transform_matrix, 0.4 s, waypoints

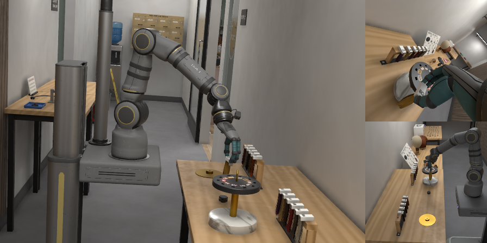R 388 -235 188, 0 -3 -100, 29 -96 3, 31, tips 13 15 104, 18 59 105, 3 59 105. Base. Camera 89 -1733 594, 9 98 -19, 99 -7 8
matrix: 0.957 0.291 -0.002 0.388 0.291 -0.956 -0.028 -0.235 -0.010 0.026 -1.000 0.188; gripper: 0.031; thumb: 0.013 0.015 0.104; index: 0.018 0.059 0.105; middle: 0.003 0.059 0.105
base: 0.000 0.000 0.000

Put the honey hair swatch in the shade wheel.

matrix: 0.964 0.265 0.001 0.380 0.264 -0.964 -0.030 -0.264 -0.007 0.029 -1.000 0.170; gripper: 0.017; thumb: 0.014 0.030 0.101; index: 0.018 0.050 0.104; middle: 0.004 0.054 0.104
